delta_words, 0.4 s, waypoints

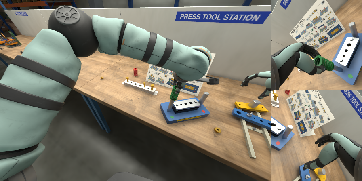R 497 296 303, 0 100 1, -2 -1 100, 64, tips 13 1 104, 20 77 105, 5 78 105. L 181 302 331, 0 100 0, -20 1 -98, 29, tips 13 -18 104, 20 -59 105, 5 -60 105. Base. Camera 518, -2 68 73, 100 3 0

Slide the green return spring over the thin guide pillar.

R right 0 open 1t500500500i500500500m500500500 L right 1 down 12 away 2 tipleft 1 close 15t500486497i499508498m500506498 B500500500
